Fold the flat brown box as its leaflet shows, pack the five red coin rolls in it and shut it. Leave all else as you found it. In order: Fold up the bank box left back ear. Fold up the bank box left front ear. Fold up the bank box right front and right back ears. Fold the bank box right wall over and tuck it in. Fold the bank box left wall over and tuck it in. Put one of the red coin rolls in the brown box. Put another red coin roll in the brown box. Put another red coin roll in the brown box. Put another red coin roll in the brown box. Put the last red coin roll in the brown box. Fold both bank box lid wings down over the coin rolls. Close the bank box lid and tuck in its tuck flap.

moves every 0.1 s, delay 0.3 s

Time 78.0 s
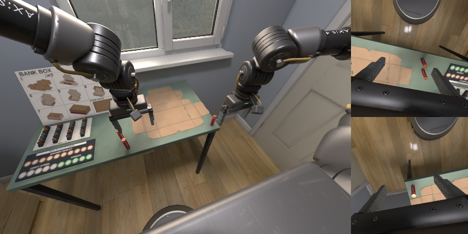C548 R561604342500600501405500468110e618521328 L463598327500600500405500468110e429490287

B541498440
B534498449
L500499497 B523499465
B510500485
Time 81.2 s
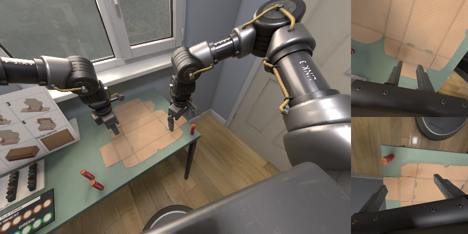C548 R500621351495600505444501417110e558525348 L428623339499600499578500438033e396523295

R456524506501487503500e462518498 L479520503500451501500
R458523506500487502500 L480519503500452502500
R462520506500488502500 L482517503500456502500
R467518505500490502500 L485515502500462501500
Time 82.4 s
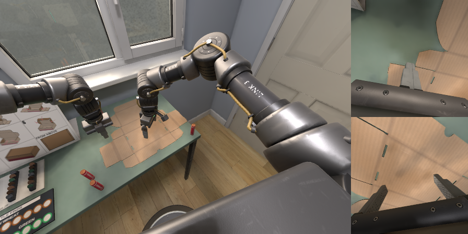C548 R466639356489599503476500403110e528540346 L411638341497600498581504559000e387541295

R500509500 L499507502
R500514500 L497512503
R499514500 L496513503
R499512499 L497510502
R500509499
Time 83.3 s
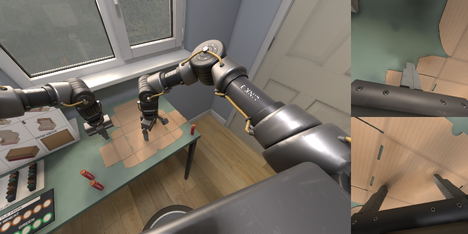C548 R466646355489599503476500403110e527546346 L410644343497600498581504559000e388545296

hold
hold
hold
hold
L499501502
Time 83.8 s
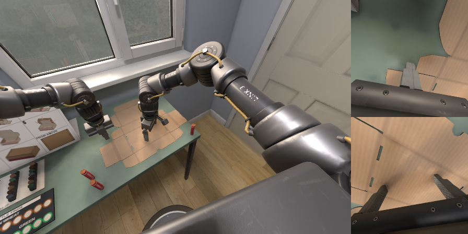C548 R465646356488599503476500403110e526546346 L410644343497600498581503559000e388545297

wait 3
R498508498 L498500500
R495508496 L497500499
R491508493 L494500497
R487508491500500501500e490503496 L492501496
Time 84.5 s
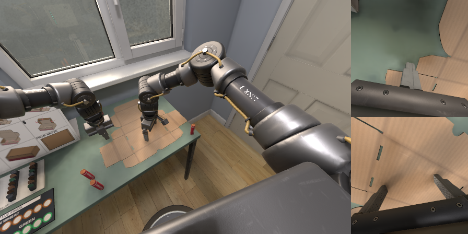C548 R465646356489599503476500403110e526546346 L410644343497600498581504559000e387545296

R489509492 L492501496
R492509494 L494501497
R496509497 L497501499
L498501500
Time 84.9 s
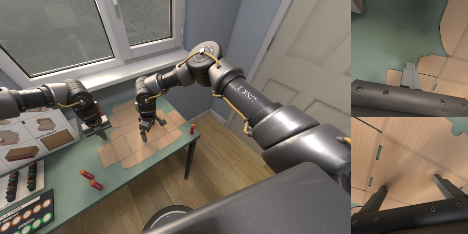C548 R462645354489599503476500403109e523545345 L407643341497600498581504559000e385545295

R498508499
hold
hold
hold
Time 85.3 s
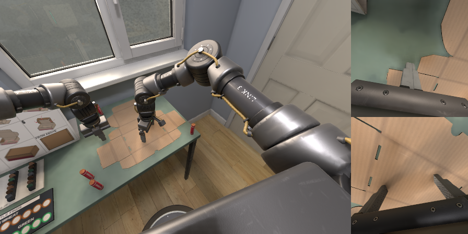C548 R462645354488599503476500403110e523545345 L407643341497600498581504559000e384544294

R498509499 L501504502
R499511500 L501507504
R500512500 L502510505
R501513501 L503510506
R501514501 L505507506e507501505
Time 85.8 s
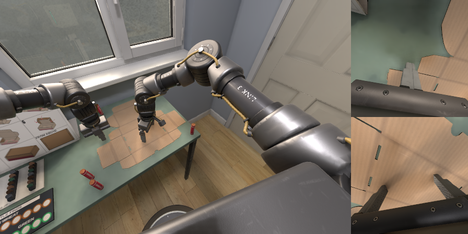C548 R462645354488599503476500403110e523545345 L407643341497600498581504559000e385545295

L506504507
L506502506
L505503505
hold
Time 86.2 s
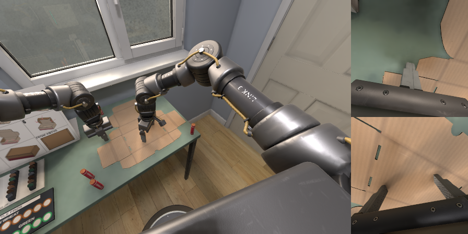C548 R462646354488599503476500403110e523546346 L409647343497600498581503559000e388547297

hold
L502500504
L502497504
L502493504
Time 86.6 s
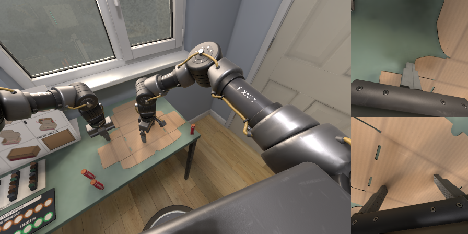C548 R463646354488599503476500403110e524546346 L410647344497600498581504559000e389548298

L503489505501501498500
L506485507504501494500
L509483509507501490500
L515483513512500483500
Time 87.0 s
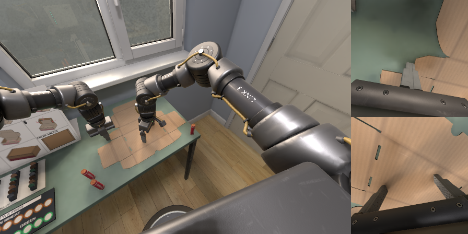C548 R462646354488599503476500403110e524546346 L410645344496600498581504559000e389546298

L521485518515500478500
L529489523514500480500
L535497526510501484500
L533505526505500492500
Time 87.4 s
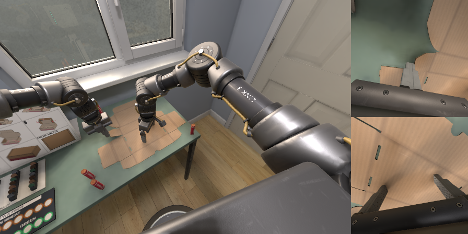C548 R463646355488599503476500403110e524546346 L413638347512599509580485558000e377545290

L530511524
L526519521
R500514501 L520523517
L513521512
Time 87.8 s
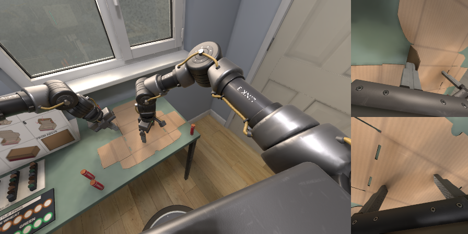C548 R462646354488599503476500403110e523546346 L425637355529593521576465554000e379550291

R501514501 L507515508
L503509505
hold
hold
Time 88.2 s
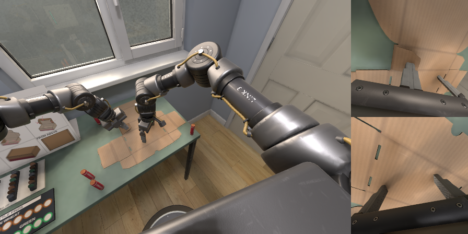C548 R462646354488599503476500403110e523546346 L433645361529593521576464554000e386556296

L495496499e494492497
L489488495
L478480486
L471478478499500501500
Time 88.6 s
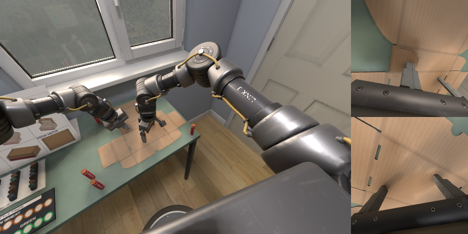C548 R462646355488599503476500403110e523546346 L433645361529593521576464554000e386555296

L471483466495500506500
L478493457491500512500
L492502448488500515500
L505507445489500515500e507486504
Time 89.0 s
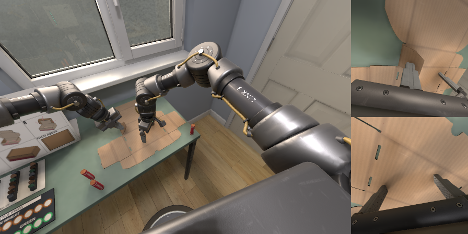C548 R462646354488599503476500403110e524546346 L424637354528594521576465555000e376548289

L514511444490500512500e512490508
L518513444491500511500
L521515444492500509500
L522516449494501507500
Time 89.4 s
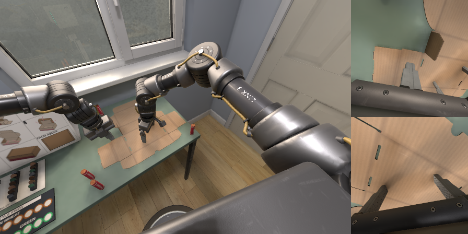C548 R462646354488599503476500403110e523546346 L424637330508599507581490558000e377541289

L519518462496500504500
L515518476
L509515490
L505511499
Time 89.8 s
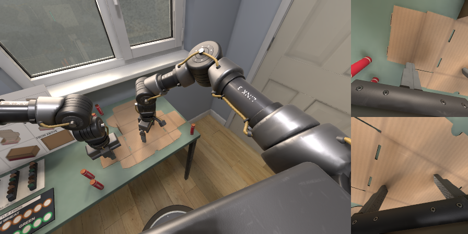C548 R462646354488599503476500403110e523546346 L431641310498600499581502558000e383544294

L504507505
L505504506
L506502506
L505502506
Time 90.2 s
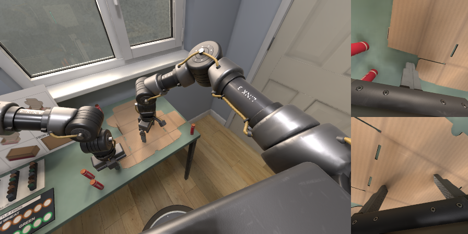C548 R462646354488599503476500403110e524545346 L435646306497600498581503559000e385548296

hold
hold
L503500505
L503497505
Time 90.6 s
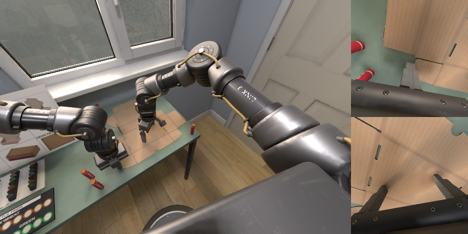C548 R463646355488599503476500403110e524546346 L436647307497600498581504558000e388548297

L503493505
L503490505
L505487506503500495500
L507484508506500491500
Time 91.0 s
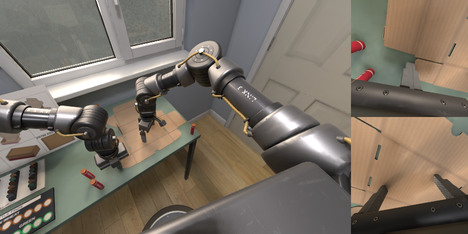C548 R463646354488599503476500403110e524545346 L436645307496600497581504558000e388547297

L512483511511500485500e469495478
L518484515514499480500e463503472
L525487520513495478500
R500514500 L529492525510489480500
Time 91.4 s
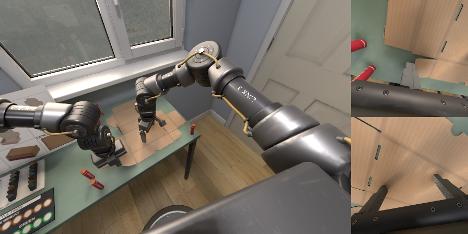C548 R463646355488599503476500403110e524546346 L438639308506600505581493558000e381544293

L529500525502479485500
L524503521494470489500
L522507517490466491500
L518512515489464492500e517511515
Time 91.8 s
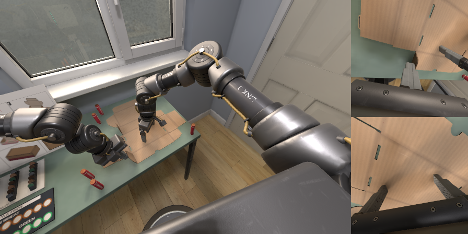C548 R462646354488599503476500403109e524545346 L448635316528594520566466567000e373549286

L515518513489463492500e515516512
L511521511489466492500e511518508
L507519507491472493500
L503514505494480495500
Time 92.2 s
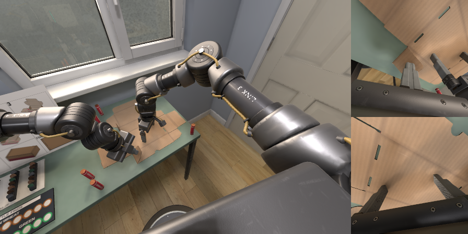C548 R462646354488599503476500403109e523546346 L456640321529593521522472594000e380555292

L501508503497489498500
hold
hold
hold
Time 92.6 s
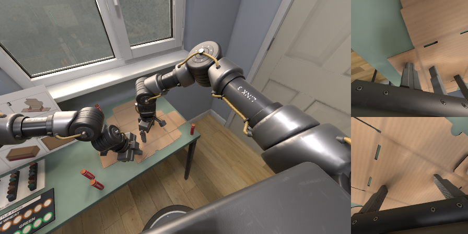C548 R463646354488599503476500403109e524546346 L458645323529593522491480598000e382560293

L499497500497494498500
L496491498495486496512
L491484495493480495500
L487481493492478495530
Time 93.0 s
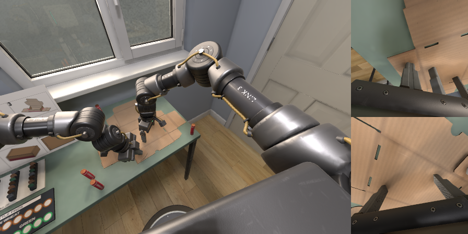C548 R462646354488599503476500403109e524546346 L458644323529593521488482597000e382559293

L485482492491479499500
L486487492491482504533
L488490493489486509500
L490493494488489512522
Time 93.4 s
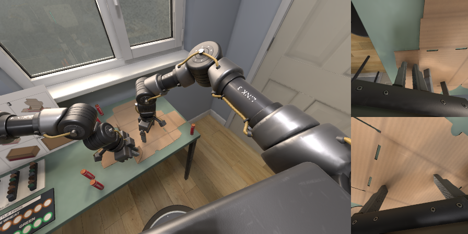C548 R463646354488599503476500403109e524546346 L454637319528594520459493591029e378555291

L493496496487491513500e533476520
L496499499488493513510e537476520
L500501502491496510500e533478516
L501503505495498507500
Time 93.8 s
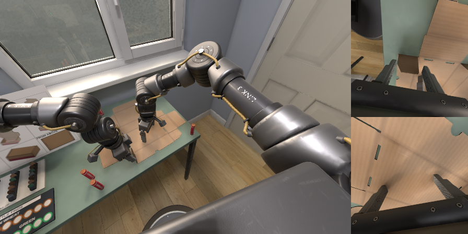C548 R462646354488599503476500403109e523546346 L450633316511599509445499583065e386546296

L498504507e513491505
L494504510499500501500e507494502
L491499514e499491498
L488494518
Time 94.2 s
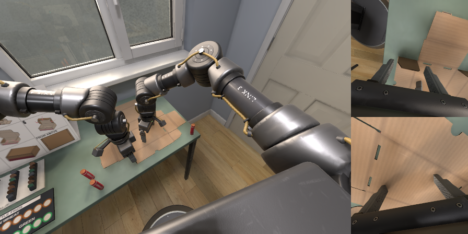C548 R462646354488599503476500403109e523546346 L449634317500600501441500581071e396539301

L485491522
L481491528
L477497532
L476505532
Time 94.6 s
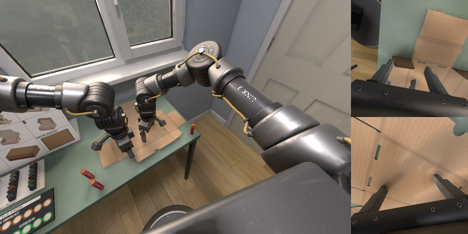C548 R462646354488599503476500403109e523546346 L446631322501600500442501581073e395536300

L477512531
L480518527
L485519520
L490518513
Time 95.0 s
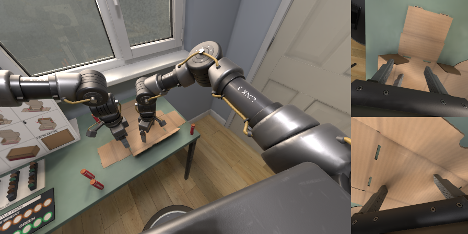C548 R462646355488599503476500403109e523546346 L438629334502600499442502581072e394535299

hold
L498511502
hold
hold
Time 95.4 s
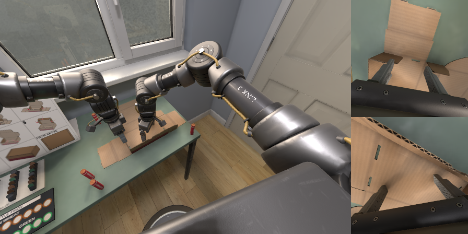C548 R462646354488599503476500403109e524545346 L434632339502600499441502581071e395538300

L503503494
L507496489
L510489486e501487498
L507486491
L492488512
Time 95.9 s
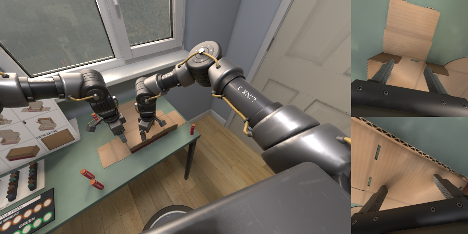C548 R462646354488599503476500403109e523545346 L435631338501600500441501581071e394537299

L476496533
L466505548
L467513549
L475519536
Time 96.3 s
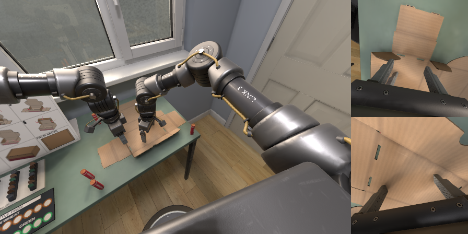C548 R462646354488599503476500403109e523546346 L435626338500600500442500581071e394533299

L485523521
L495520508
L500514501
L504507496
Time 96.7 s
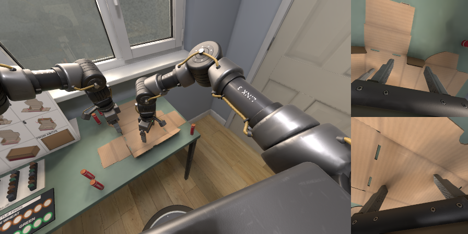C548 R462646354488599503476500403109e523546346 L424631353501600500442501581071e399539302

L506503492e497495498
L508498490e496492497
L510494487498500499514
L514492482495500497500
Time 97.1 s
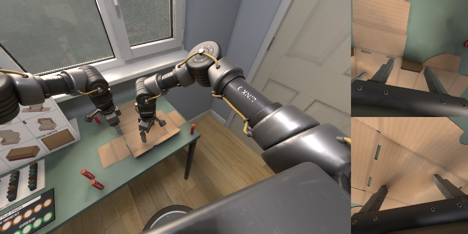C548 R462646354488599503476500403109e523546346 L424635353500600500442500581072e399541302

L517491478491501494524
L519491474488501492500
L520493472487500491507
L522500469489500493500
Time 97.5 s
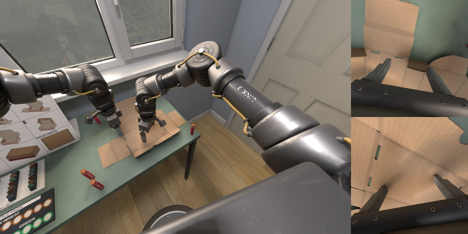C548 R462646354488599503476500403109e523546346 L429630346502600497442503581101e397537301

L522507469491501494500
L519514474492501495500
L513518481493500496485
L507518491496500498500
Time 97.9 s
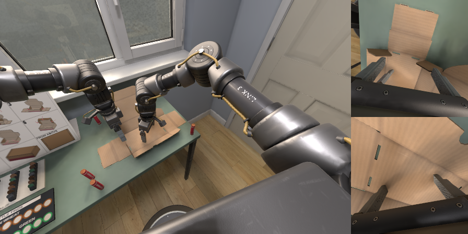C548 R462646354488599503476500403109e523546346 L435626338509599489442515580108e394536300

L501517500499501500467
L496514507
L494511510499500500471
L493513510502500502500
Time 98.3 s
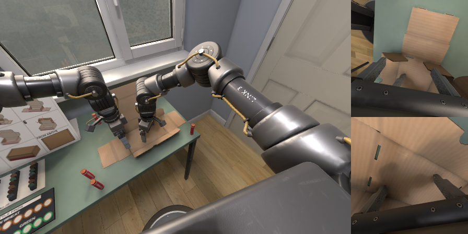C548 R462646355487599503476500403109e523546346 L440629331510599486442517580091e393539300

L493513509506500504483e502501501
L494515508509500507500
L496514507510500507482
L497517505507500505500
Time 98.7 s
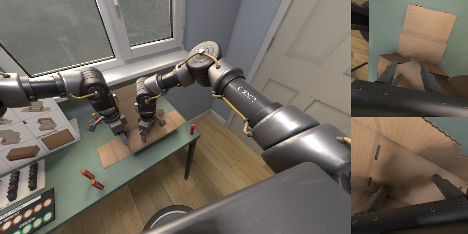C548 R462646355487599503476500403109e523546346 L438631334509599489443514581048e394539300

L499516502503500503488
L500516501
L501514501
hold
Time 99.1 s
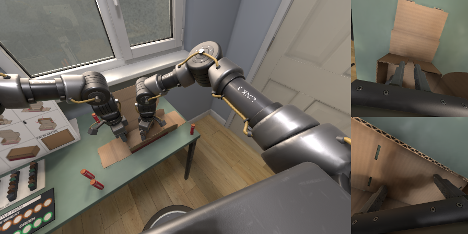C548 R462646355488599503476500403109e523546346 L437634336500600500442500581014e395539301

hold
hold
R501507501
R503499502
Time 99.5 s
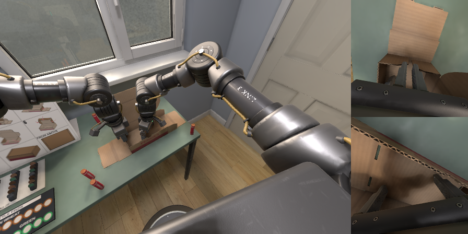C548 R462646355488599503476500403109e523546346 L437634337500600501442499581013e395539301

R510487506500498501500
R518476512500496504500
R530472523501492508500
R541475531501488511500
R549479534502485512500e575485510
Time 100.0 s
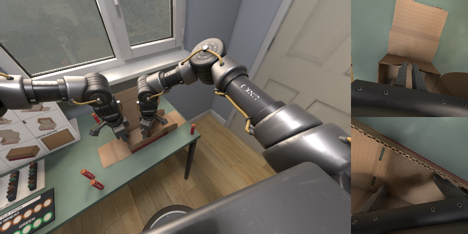C548 R466641356486599503479500402110e530542348 L438634336500600501442499581013e396539300

R552483531502483512500e574487504
R552489523503480510500
R549497514504479507500
R537510506503481505500e543510497
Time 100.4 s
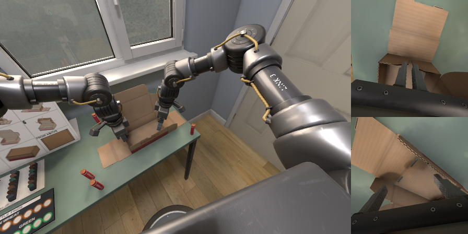C548 R484631368470595501498501400110e558535351 L438634336500600501442499581013e395539300

R518520502502487503500e523520500
R496524508501493501500e497523504
R481520517501497500500
R474513519501494500500
